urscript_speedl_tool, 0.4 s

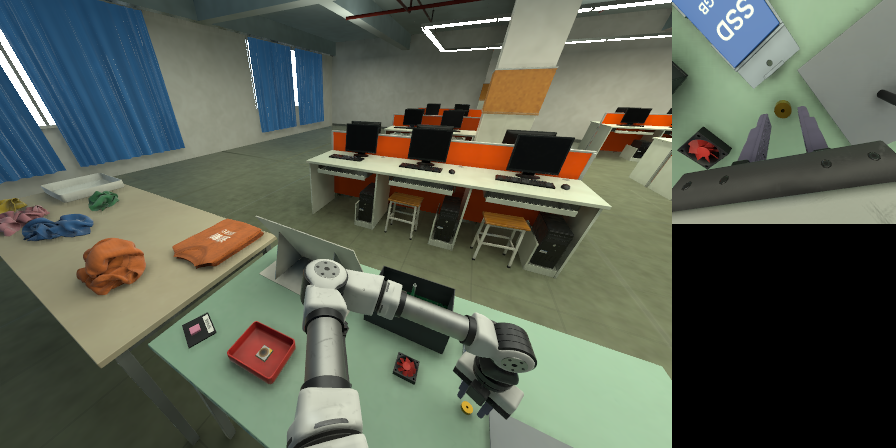R 319 626 241, 0 100 0, 59 0 -81, 36. Base. Camera 670, 0 51 86, 100 0 0

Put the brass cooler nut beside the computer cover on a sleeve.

speedl(in_tool([0.000, -0.002, 0.050, 0.00, 0.00, 0.00]), a=5)
rq_move(172)
set_base([0.000, 0.000, 0.000])
